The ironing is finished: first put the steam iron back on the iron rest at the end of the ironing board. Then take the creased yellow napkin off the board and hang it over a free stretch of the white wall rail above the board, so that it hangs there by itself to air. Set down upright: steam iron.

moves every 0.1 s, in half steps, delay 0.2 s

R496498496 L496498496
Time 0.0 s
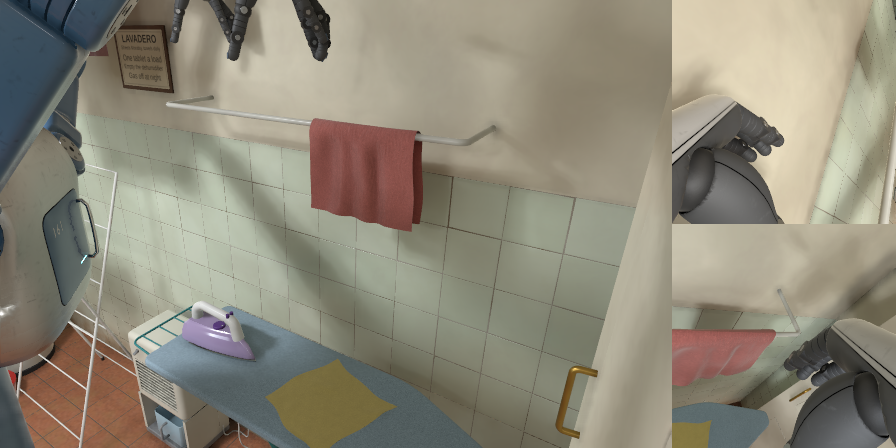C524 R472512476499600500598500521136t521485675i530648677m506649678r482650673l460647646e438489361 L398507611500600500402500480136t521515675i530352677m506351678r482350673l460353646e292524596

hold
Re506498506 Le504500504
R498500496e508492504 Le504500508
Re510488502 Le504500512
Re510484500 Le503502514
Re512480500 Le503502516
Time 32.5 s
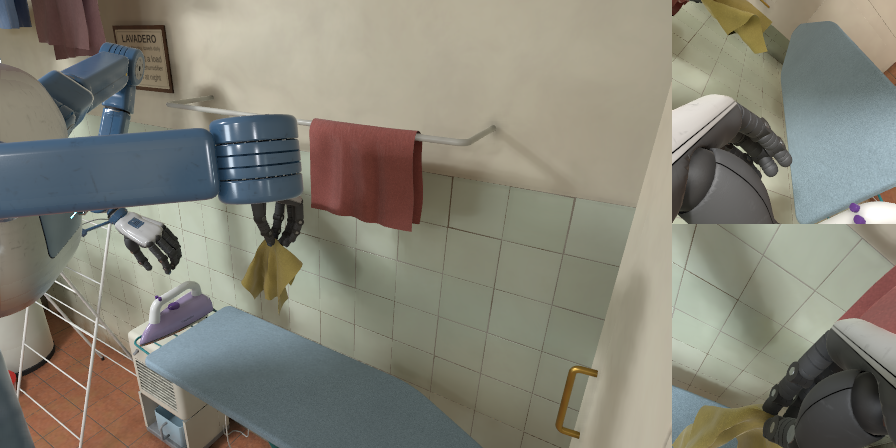C524 R459627514500600501568500573000t523553677i534572678m505573679r482570673l461573655e474540385 L351684574522596517409514539070t521479677i530388678m506388678r482387672l461384655e331527612

R461394522500494502500
R463394523500494500500
R465394523500494500500
R465396523
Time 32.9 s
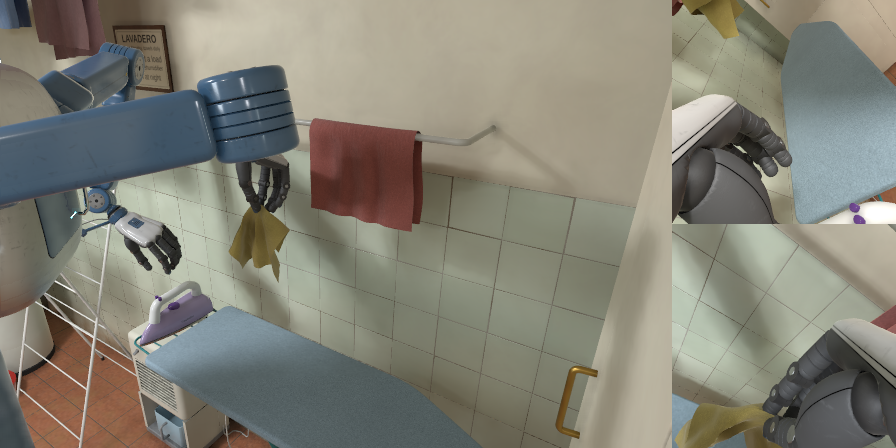C524 R449602519500600500565500576000t523553677i534572678m505573679r482570673l461573655e470523391 L351684574522596517409514539070t521479677i530388678m506388678r482387672l461384655e331527612

R467396521500496502500
R469394523500494500500
R469394523500494500500
R469396523500496500500
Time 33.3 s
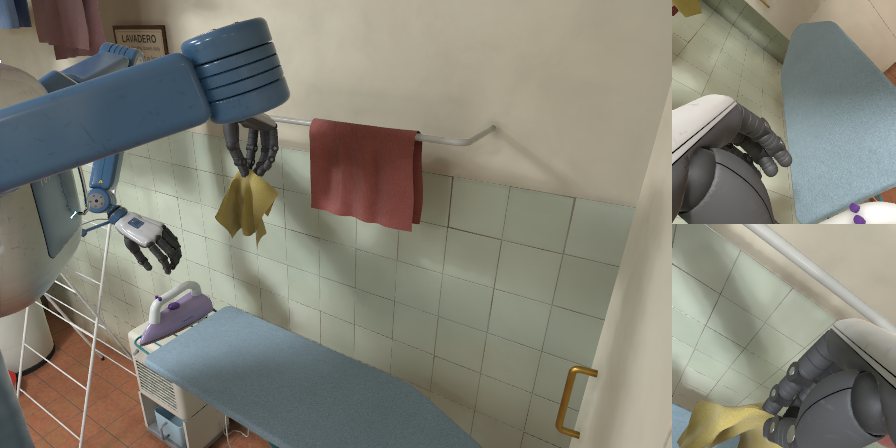C524 R443579525500600500562500579000t523553677i534572678m505573679r482570673l461573655e466511396 L351684574522596517409514539070t521479677i530388678m506388678r482387672l461384655e331527612

R467396523500496500500
R469394523500496500500
R469396523500496500500
R469396521500496500500e467452533
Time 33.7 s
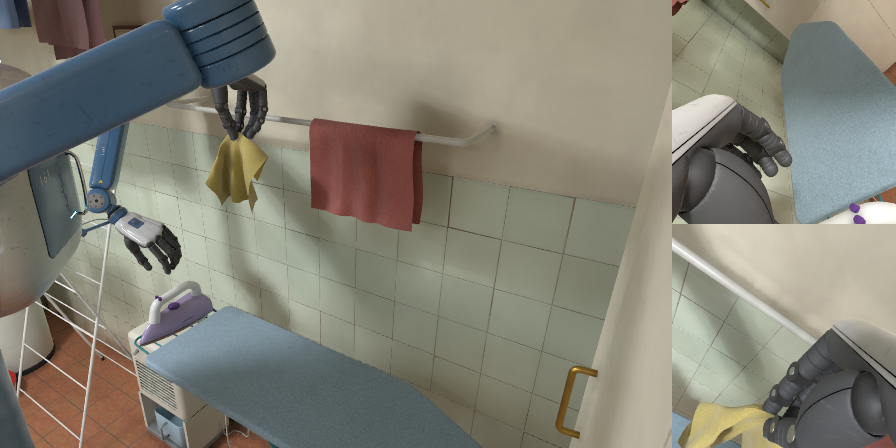C524 R437559530500600500560500580000t523553677i534572678m505573679r482570673l461573655e461502400 L351684574522596517409514539070t521479677i530388678m506388678r482387672l461384655e331527612

R469400521500494500500e451426522
R471406519e431402511
R473416517502496500500e428404507
R477428513e440428508
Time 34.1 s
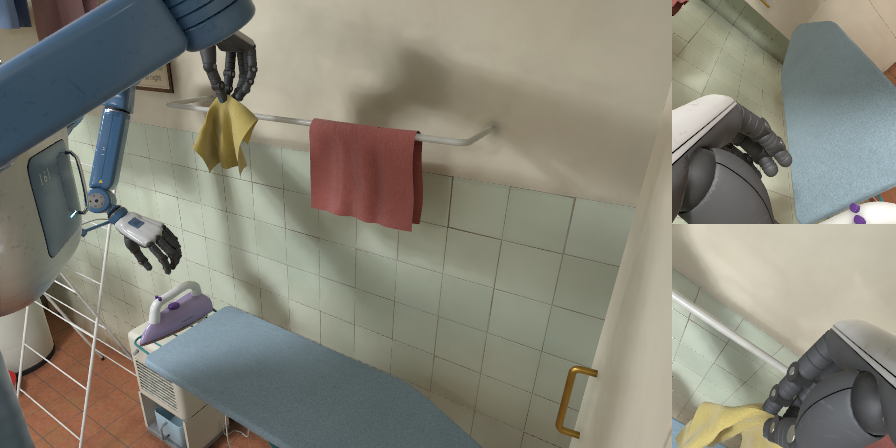C524 R431537536500600499557501582000t523553677i534572678m505573679r482570673l461573655e453489405 L352684574522596517409514539070t521479677i530388678m506388678r482387672l461384655e331527612

R486446507e456452508
R492468502e470470509
R498482500e482484507
Re492496510
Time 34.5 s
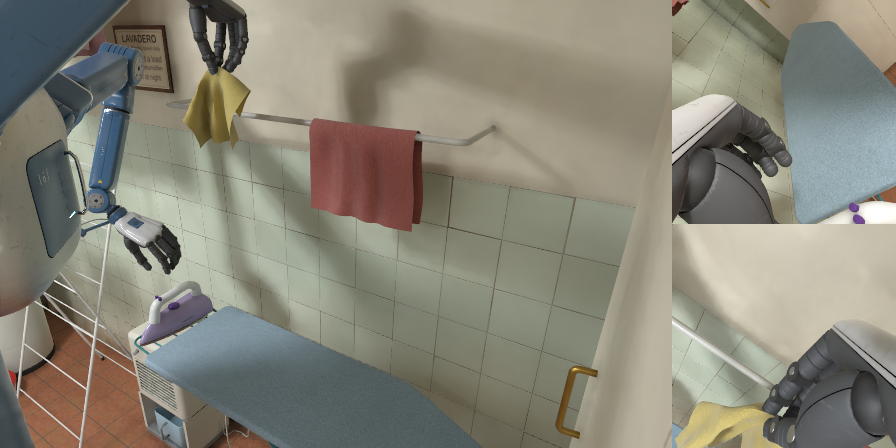C524 R426522540500600500555501584000t523553677i534572678m505573679r482570673l461573655e440472405 L351684574522596517409514539070t521479677i530388678m506388678r482387672l461384655e331527612

R498496496
R496498494500498500500
hold
hold
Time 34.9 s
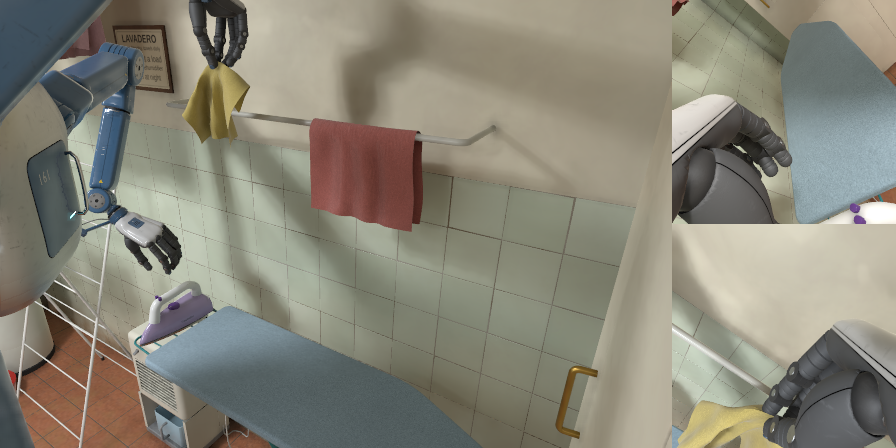C524 R427520540500600500555500583000t523553677i534572678m505573679r482570673l461573655e437469405 L352684574522596517409514539070t521479677i530388678m506388678r482387672l461384655e331526612

hold
hold
hold
hold
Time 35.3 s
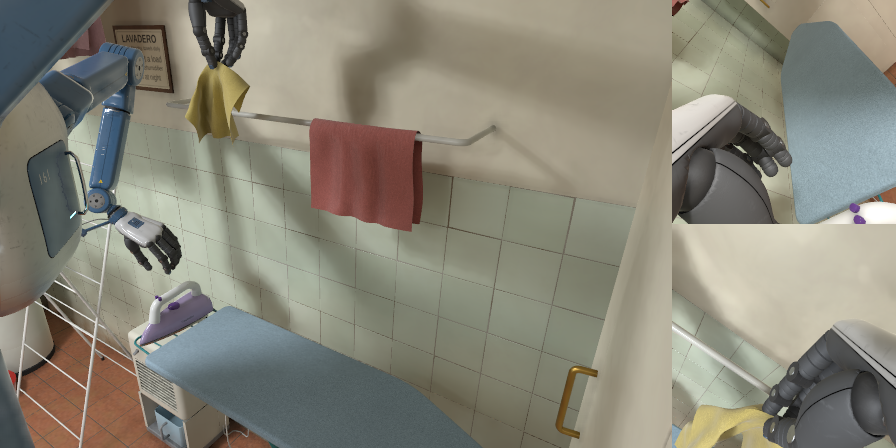C524 R426520540500600500554500584000t523553677i534572678m505573679r482570673l461573655e438469404 L351684574522596517409514539070t521479677i530388678m506388678r482387672l461384655e331527612

hold
hold
hold
hold
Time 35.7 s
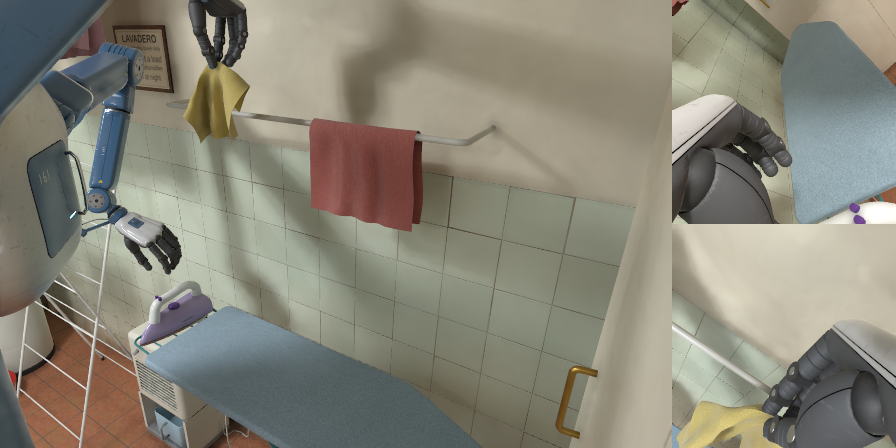C524 R427520540500600500554500584000t523553677i534572678m505573679r482570673l461573655e438469404 L351684574522596517409514539070t521479677i530388678m506388678r482387672l461384655e331527612

hold
hold
hold
hold
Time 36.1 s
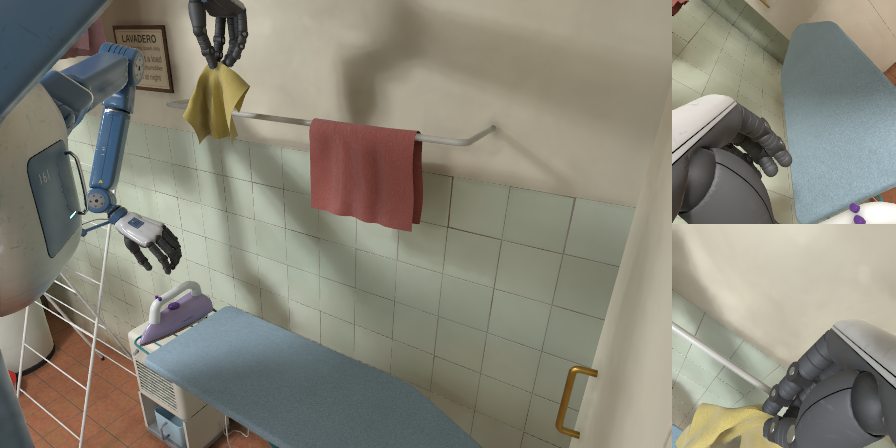C524 R426520540500600500554500584000t523553677i534572678m505573679r482570673l461573655e438469404 L351684574522596517409514539070t521479677i530388678m506388678r482387672l461384655e331527612

hold
hold
hold
hold
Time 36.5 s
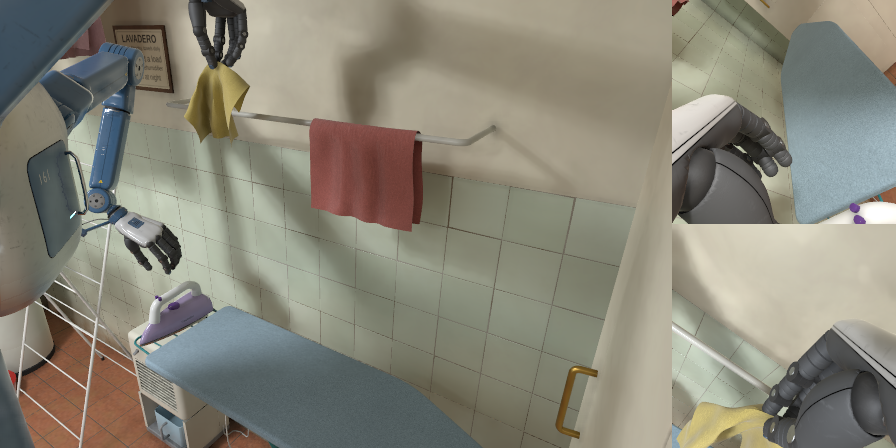C524 R426520540500600500554500584000t523553677i534572678m505573679r482570673l461573655e438469404 L351684574522596517409514539070t521479677i530388678m506388678r482387672l461384655e331527612

hold
hold
hold
hold
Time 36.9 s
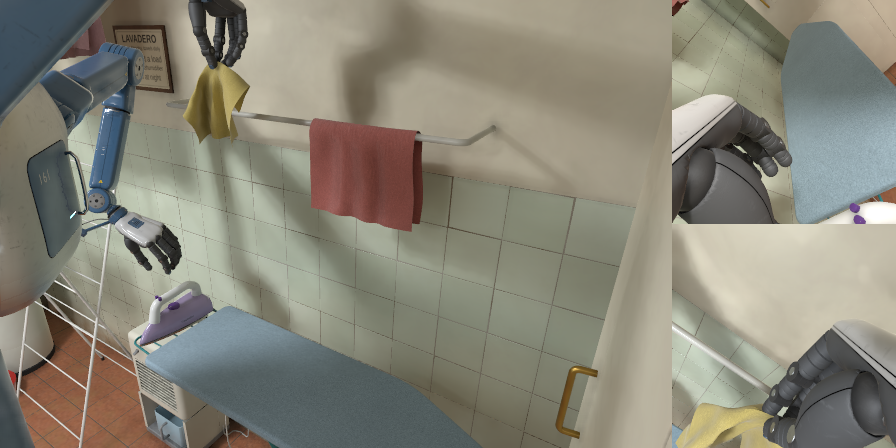C524 R426520540500600500554500584000t523553677i534572678m505573679r482570673l461573655e438469404 L351684574522596517409514539070t521479677i530388678m506388678r482387672l461384655e331527612

hold
hold
hold
hold
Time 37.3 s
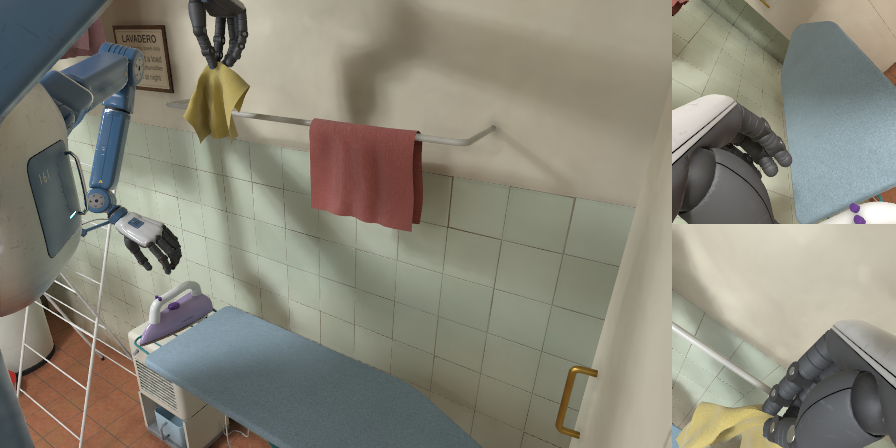C524 R426520540500600500554500584000t523553677i534572678m505573679r482570673l461573655e438469404 L351684574522596517409514539070t521479677i530388678m506388678r482387672l461384655e331527612

hold
hold
hold
hold
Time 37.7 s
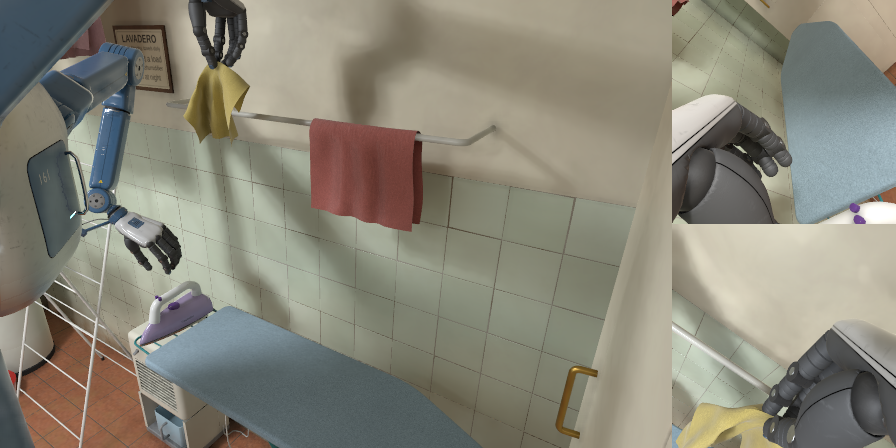C524 R426520540500600500554500584000t523553677i534572678m505573679r482570673l461573655e438469404 L351684574522596517409514539070t521479677i530388678m506388678r482387672l461384655e331527612

R502498504e491498516
R507496514e483492523
R519496531e477492535
R528494547
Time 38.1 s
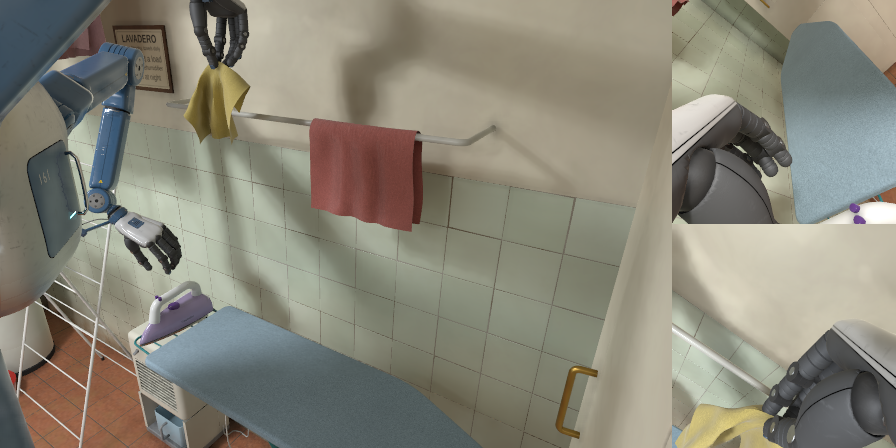C524 R427520541500600500554500584000t523553677i534572678m505573679r482570673l461573655e437469405 L351684573522596517409514539070t521479677i530388678m506388678r482387672l461384655e331527612

R538494562
R545494572
R549498574
R547502572
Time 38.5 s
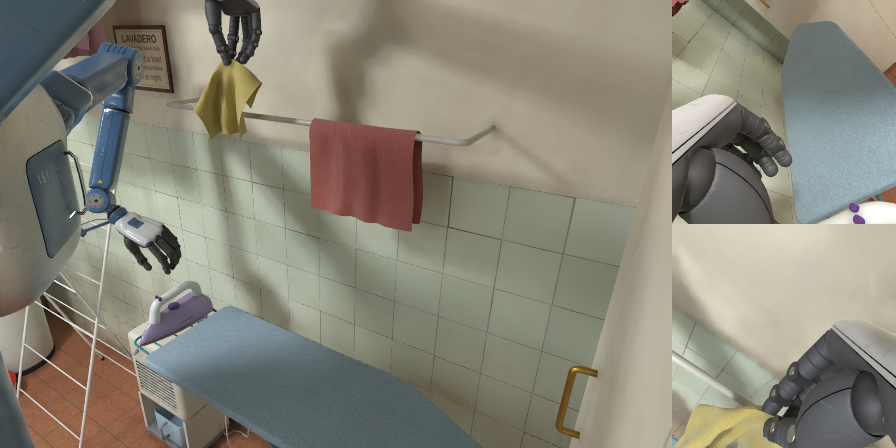C524 R436519555499600499554501584000t523553677i534572678m505573679r482570673l461573655e433472418 L351684574522596517409514539070t521479677i530388678m506388678r482387672l461384655e331527612

R541518566
R534536553
R523556535
R513570519
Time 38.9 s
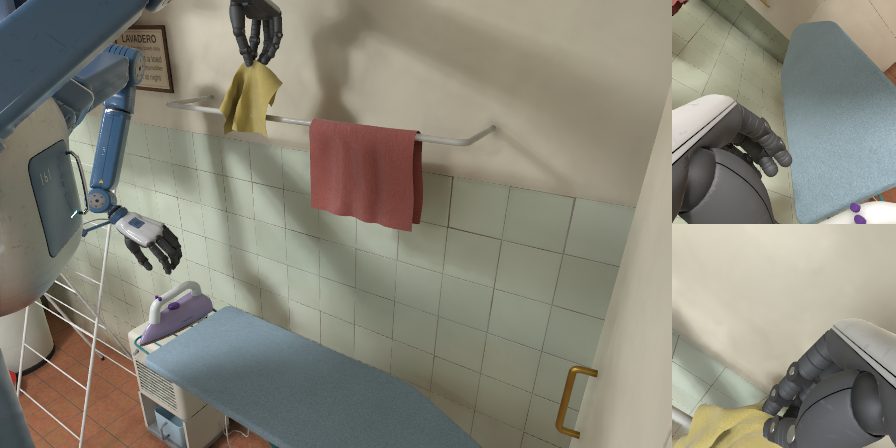C524 R445522569499600498554502584000t523553677i534572678m505573679r482570673l461573655e431478431 L352684574522596517409514539070t521479677i530388678m506388678r482387672l461384655e331527612

R508574508
R506570506
R506564506
R506560508
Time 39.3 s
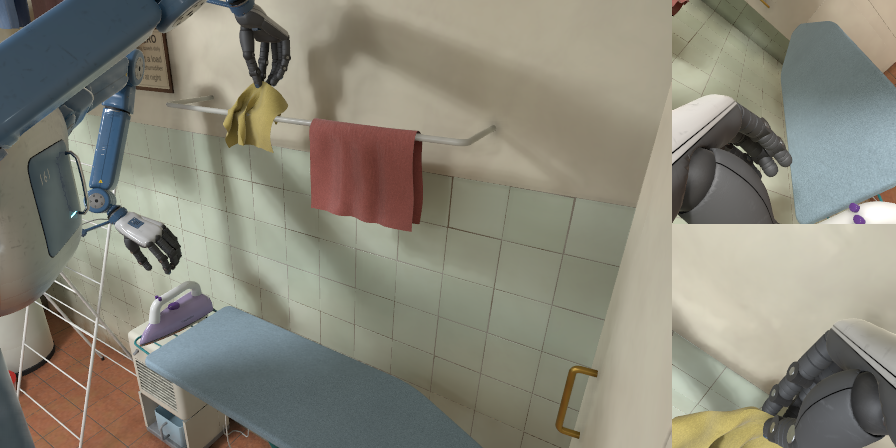C524 R448539575499600499554501584000t523553677i534572678m505573679r482570673l461573655e434487436 L351684573522596517409514539070t521479677i530388678m506388678r482387672l461384655e331527612

R504554510e515548523
R504548508e513546523
R502534504e505532520
R500518498e499520516
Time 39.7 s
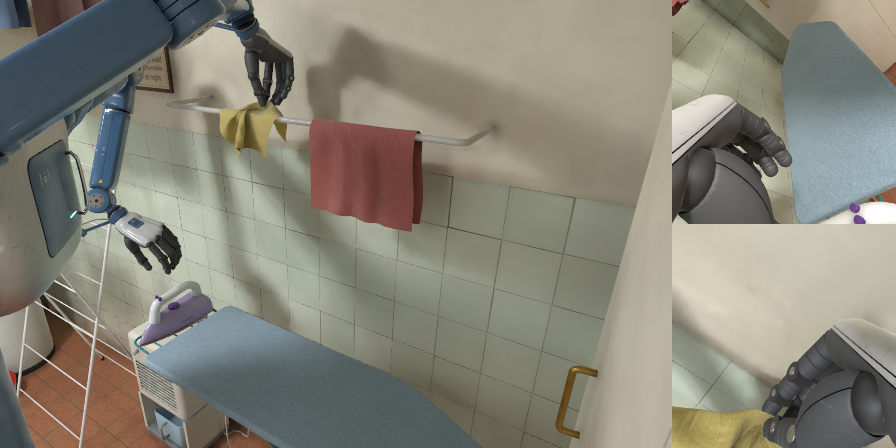C524 R450550577499600500554501584000t523553677i534572678m505573679r482570673l461573655e437492438 L351684574522596517409514539070t521479677i530388678m506388678r482387672l461384655e331527612

R498506496e497514514
Re495510514
hold
hold
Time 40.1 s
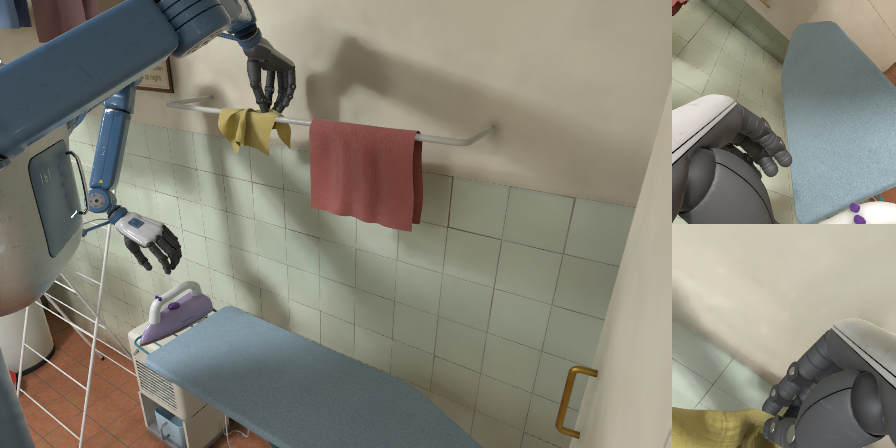C524 R451554578500600500554500584000t523553677i534572678m505573679r482570673l461573655e438496439 L351684574522596517409514539070t521479677i530388678m506388678r482387672l461384655e331527612

hold
hold
hold
hold
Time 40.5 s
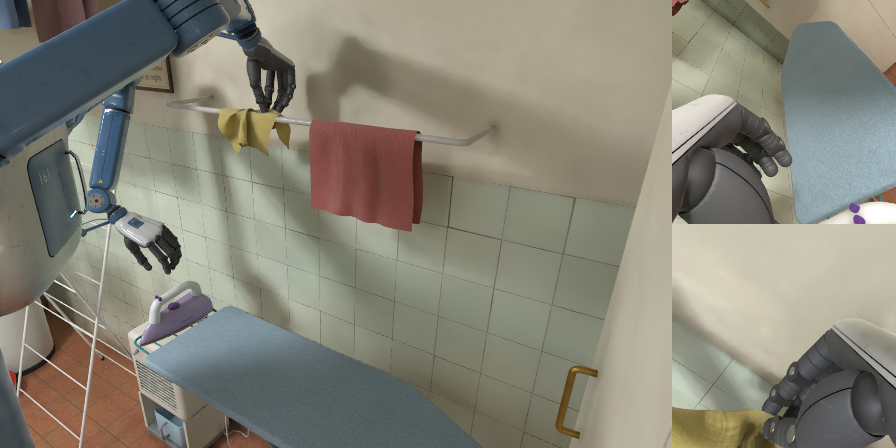C524 R451554578500600500554500584000t523553677i534572678m505573679r482570673l461573655e438495439 L351684574522596517409514539070t521479677i530388678m506388678r482387672l461384655e331527612

R496496494
hold
hold
hold
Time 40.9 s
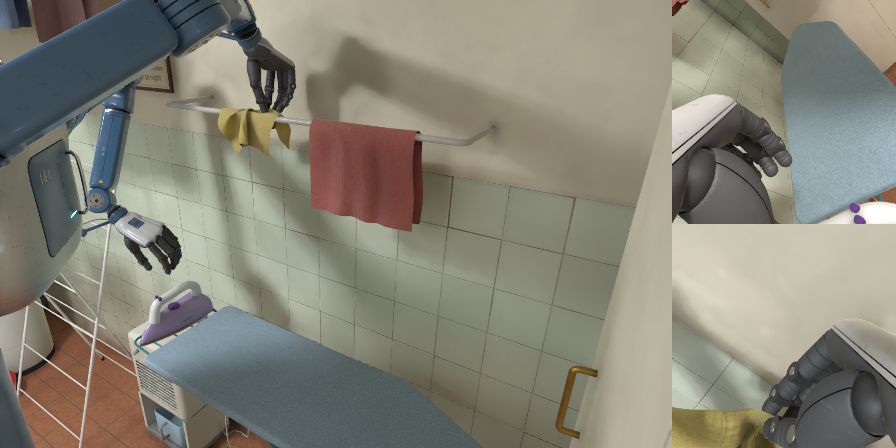C524 R451554578500600500554500584000t523553677i534572678m505573679r482570673l461573655e438495439 L351684574522596517409514539070t521479677i530388678m506388678r482387672l461384655e331527612

hold
hold
hold
hold
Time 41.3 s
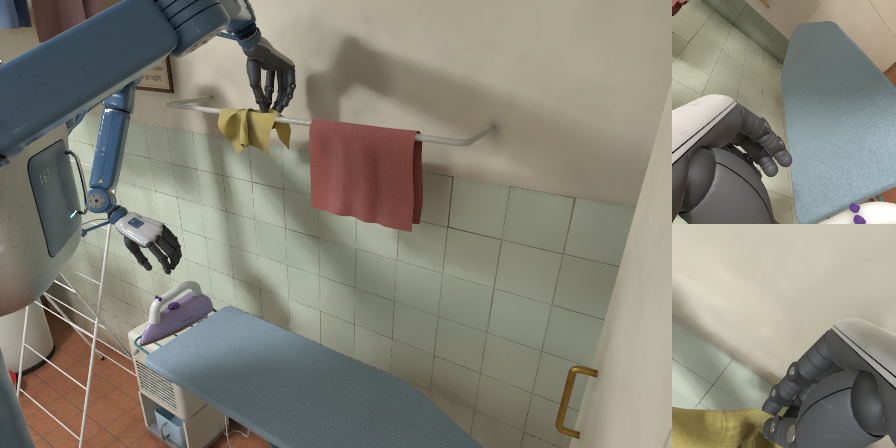C524 R451554578500600500554500584000t523553677i534572678m505573679r482570673l461573655e438495439 L351684574522596517409514539070t521479677i530388678m506388678r482387672l461384655e331527612

hold
hold
hold
hold
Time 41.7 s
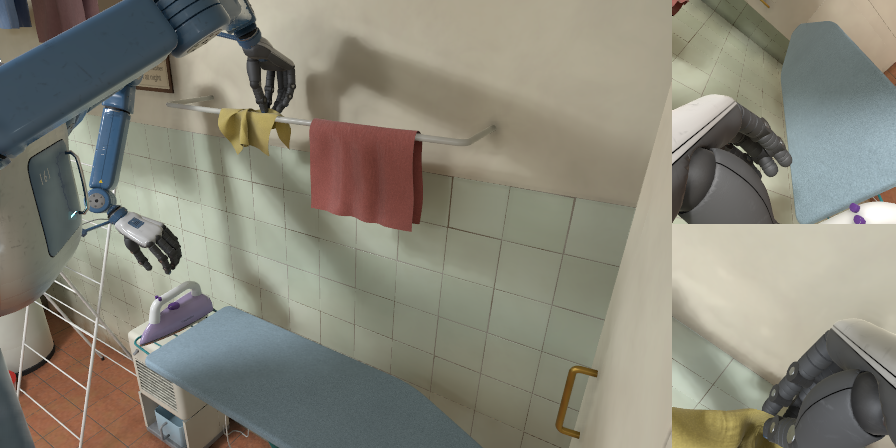C524 R451554578500600500554500584000t523553677i534572678m505573679r482570673l461573655e438495439 L351684574522596517409514539070t521479677i530388678m506388678r482387672l461384655e331527612

hold
hold
Re501520514
Re509536514
Re513546517
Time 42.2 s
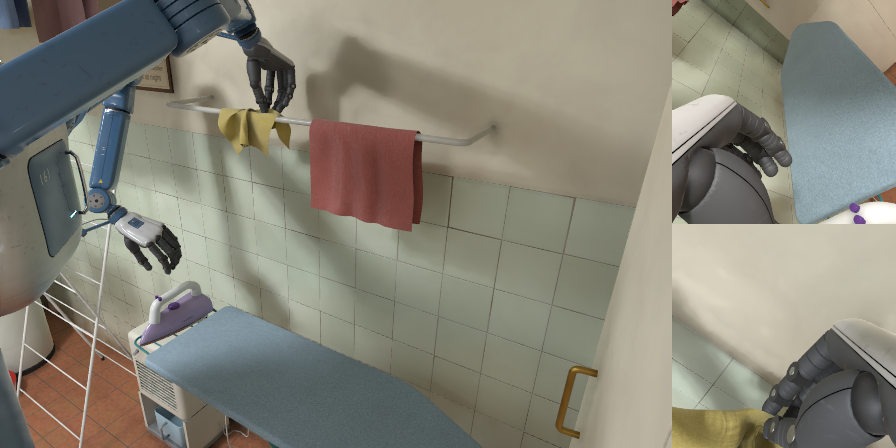C524 R451554578500600500554500584000t523553677i534572678m505573679r482570673l461573655e438495439 L351684574522596517409514539070t521479677i530388678m506388678r482387672l461384655e331527612

Re513550519
Re511550518
Re509550520
R498498500e503544522
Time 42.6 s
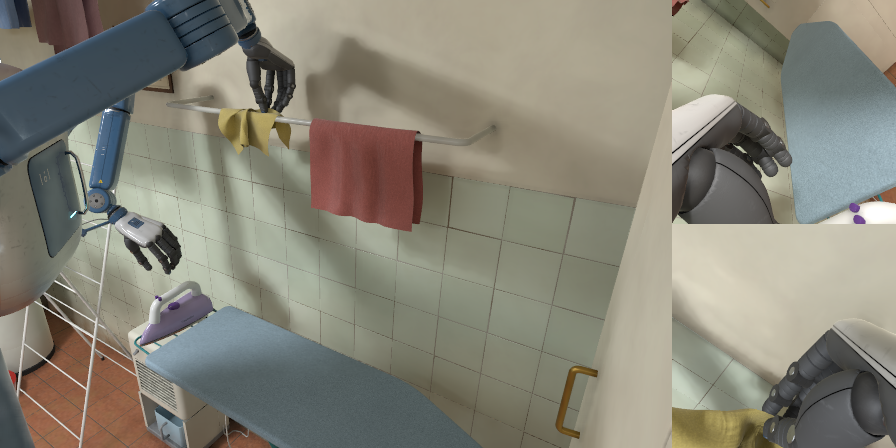C524 R451554578500600500555500584000t523553677i534572678m505573679r482570673l461573655e443505439 L351684574522596517409514539070t521479677i530388678m506388678r482387672l461384655e331527612

R500500502e497534524
R504504506e491526526
R508506510
R508504510502502498500
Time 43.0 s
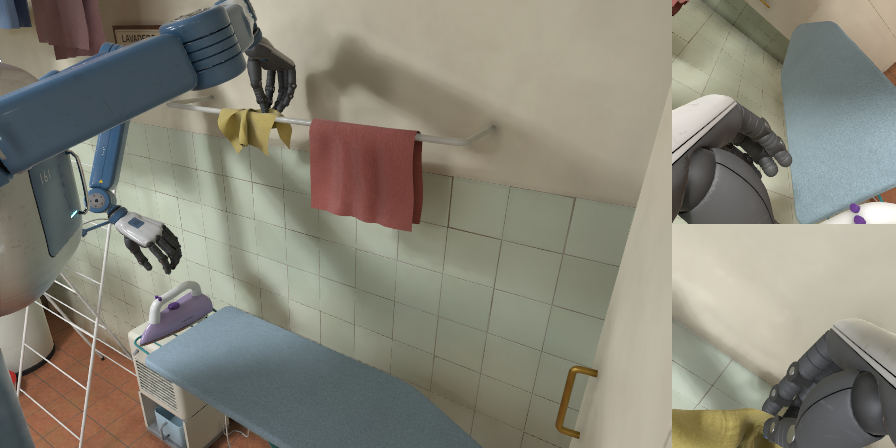C524 R451555579500600500555500584000t523553677i534572678m505573679r482570673l461573655e444511442 L351684574522596517409514539070t521479677i530388678m506388678r482387672l461384655e331527612

R506504506
hold
R498498496
hold
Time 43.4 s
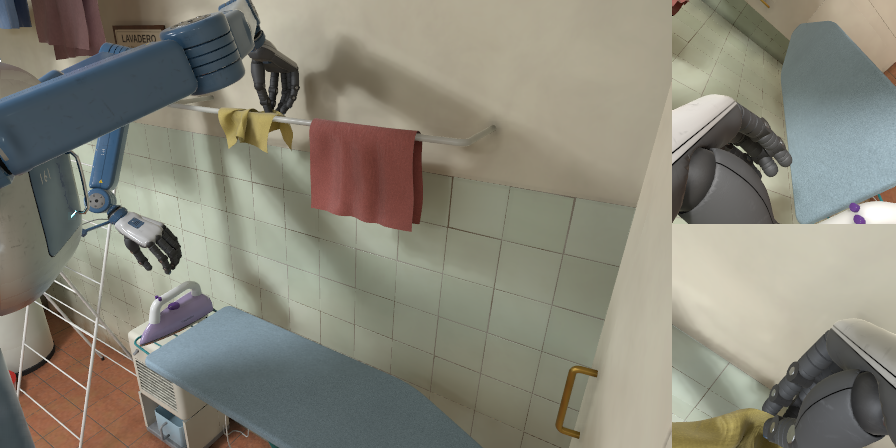C524 R453556582500600500555500583000t523553677i534572678m505573679r482570673l461573655e443512444 L351684574522596517409514539070t521479677i530388678m506388678r482387672l461384655e331527612

hold
hold
hold
hold
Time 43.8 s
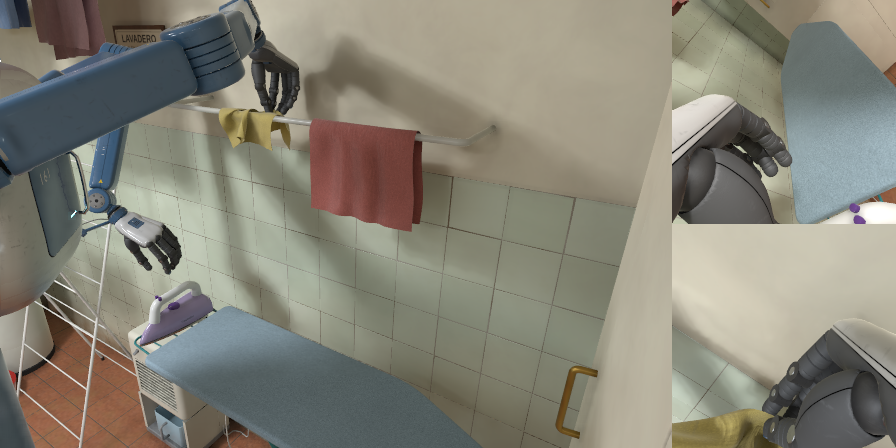C524 R453556582500600500555499583000t523553677i534572678m505573679r482570673l461573655e443512444 L351684573522596517409514539070t521479677i530388678m506388678r482387672l461384655e331527612

R496498494
hold
hold
hold
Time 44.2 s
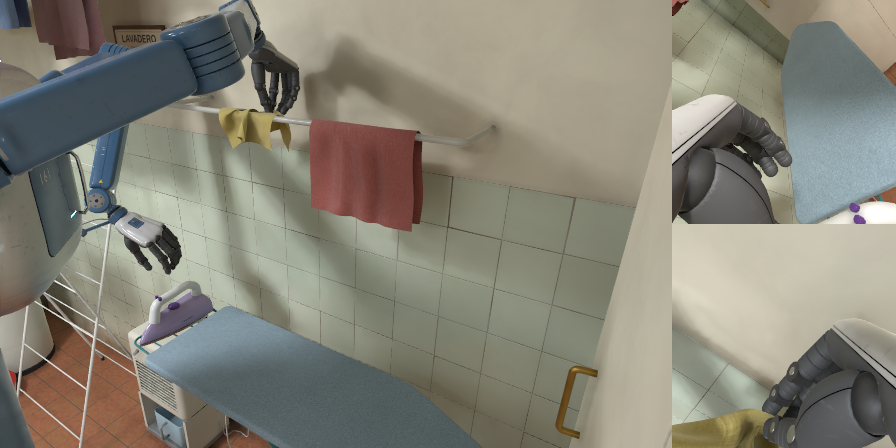C524 R453556582500600500555499583000t523553677i534572678m505573679r482570673l461573655e443512443 L351684574522596517409514539070t521479677i530388678m506388678r482387672l461384655e331527612

hold
hold
hold
hold
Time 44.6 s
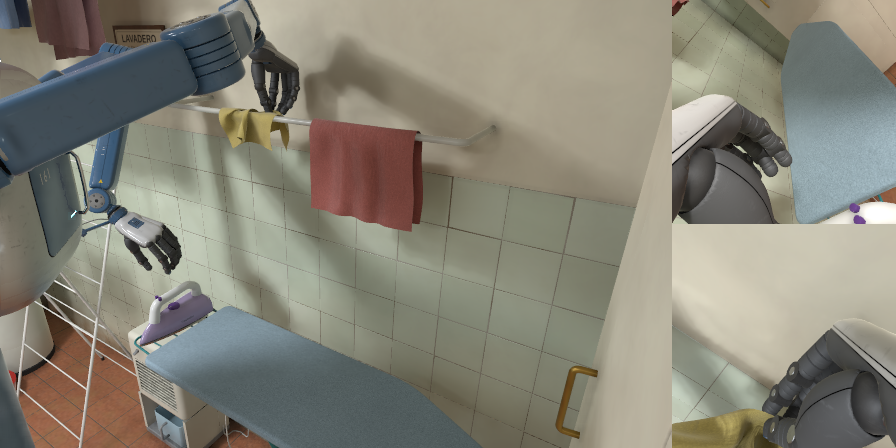C524 R453556582500600501555499583000t523553677i534572678m505573679r482570673l461573655e443512443 L351684574522596517409514539070t521479677i530388678m506388678r482387672l461384655e331527612

hold
hold
hold
hold
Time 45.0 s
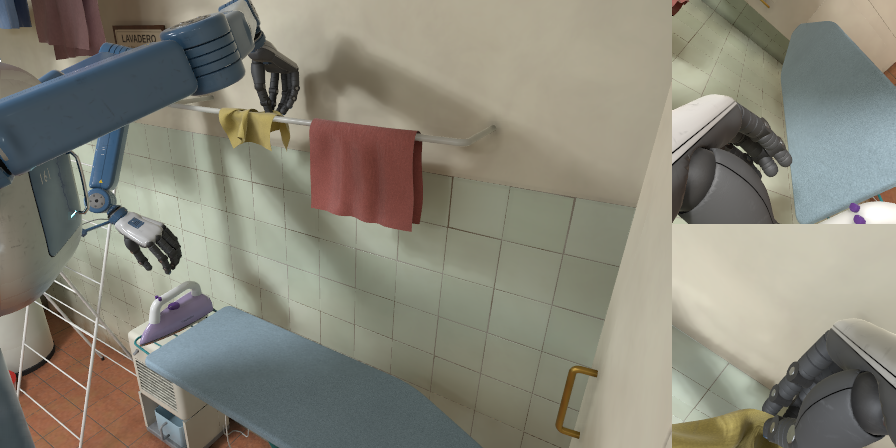C524 R453556582500600500555499583000t523553677i534572678m505573679r482570673l461573655e443512443 L351684574522596517409514539070t521479677i530388678m506388678r482387672l461384655e331527612

hold
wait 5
Rt502536485i494481492l500501500
Rt501524491i495490496m501496496r499506500l499507501
Rt499502497i498508499m501511499r500509500l499513501
